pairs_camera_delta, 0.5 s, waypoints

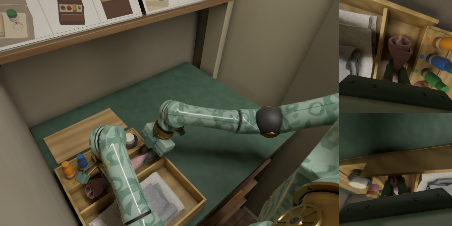R -85 156 780, -48 74 47, 63 66 -41, 12. L -195 217 703, -20 71 68, -64 -62 46, 12. Base. Camera 1495, 4 -72 -69

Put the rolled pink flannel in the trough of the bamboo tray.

R: position x=-5 y=+5 z=+17 rotation rx=-0.4 ry=+0.3 rz=-0.3 grip=-3 | L: position x=-6 y=+5 z=+15 rotation rx=-2.5 ry=-1.7 rz=+0.9 grip=-3 | base forward=+0 left=+0 turn_left=+0.0
